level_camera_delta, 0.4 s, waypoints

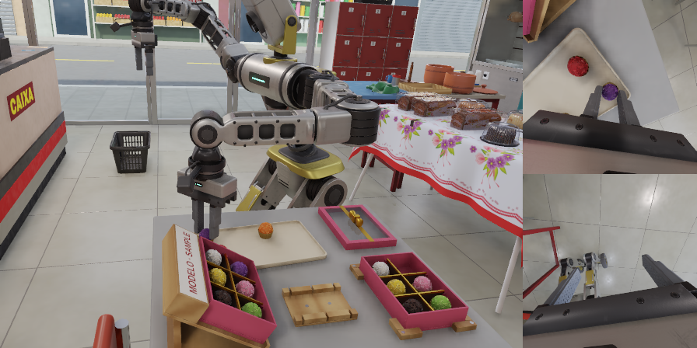R -385 213 1414, 0 100 0, -51 0 86, 110. L -87 418 719, 0 100 0, -85 0 53, 28. Camera 455, 2 38 93, 100 -6 0

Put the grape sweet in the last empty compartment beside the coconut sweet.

R500500500 L502474500500500500497
